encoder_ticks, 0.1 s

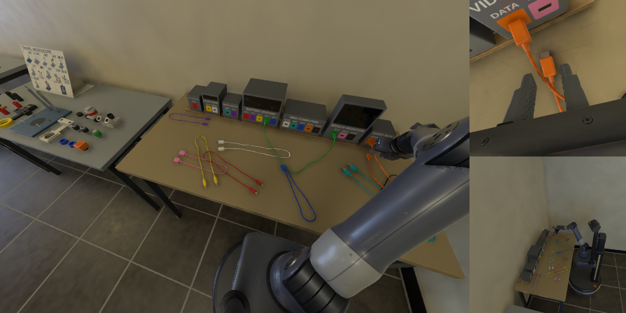R joints 31 44 70 18 40 -35, 618 -287 57, 49 -6 -87, -13 -99 0, 31. Torso joints 414. Base. Camera 12 176 593, 58 19 -79, 31 -95 0
2404,2544,2844,2251,2508,1652,31,414,0,0,2048

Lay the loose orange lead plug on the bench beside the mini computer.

2396,2562,2837,2246,2491,1659,24,414,0,0,2048
